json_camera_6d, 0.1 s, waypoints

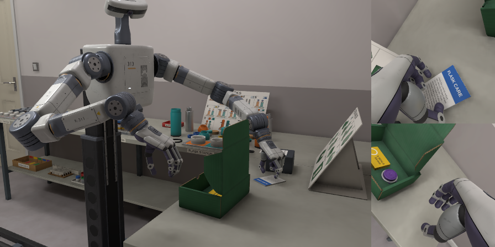R -64 136 922, 5 98 19, 99 -2 -14, 40, tips 15 19 124, 21 75 125, 4 74 125, -13 75 122, -27 76 110. L 333 206 1273, 0 98 20, -48 -18 86, 35, tips 15 -12 113, 15 -81 114, 6 -44 74, -10 -40 66, -21 -39 59. Base. Camera 1280, 0 -98 -20
{"right": {"position": [-0.064, 0.136, 0.922], "rotation": [0.136, -0.199, 0.971, 0.989, -0.023, -0.143], "gripper": 0.040, "thumb": [0.015, 0.019, 0.124], "index": [0.021, 0.075, 0.125], "middle": [0.004, 0.074, 0.125], "ring": [-0.013, 0.075, 0.122], "little": [-0.027, 0.076, 0.110]}, "left": {"position": [0.333, 0.206, 1.273], "rotation": [-0.877, 0.096, -0.471, -0.481, -0.178, 0.859], "gripper": 0.035, "thumb": [0.015, -0.012, 0.113], "index": [0.015, -0.081, 0.114], "middle": [0.006, -0.044, 0.074], "ring": [-0.010, -0.040, 0.066], "little": [-0.021, -0.039, 0.059]}, "base": [0.000, 0.000, 0.000]}

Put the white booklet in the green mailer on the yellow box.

{"right": {"position": [-0.064, 0.136, 0.921], "rotation": [0.147, -0.198, 0.969, 0.988, -0.022, -0.155], "gripper": 0.041, "thumb": [0.015, 0.019, 0.124], "index": [0.021, 0.074, 0.125], "middle": [0.004, 0.074, 0.125], "ring": [-0.013, 0.075, 0.122], "little": [-0.027, 0.076, 0.110]}, "left": {"position": [0.334, 0.206, 1.274], "rotation": [-0.881, 0.094, -0.463, -0.473, -0.178, 0.863], "gripper": 0.040, "thumb": [0.015, -0.007, 0.119], "index": [0.015, -0.087, 0.121], "middle": [0.006, -0.044, 0.075], "ring": [-0.010, -0.041, 0.066], "little": [-0.021, -0.039, 0.060]}, "base": [0.000, 0.000, 0.000]}
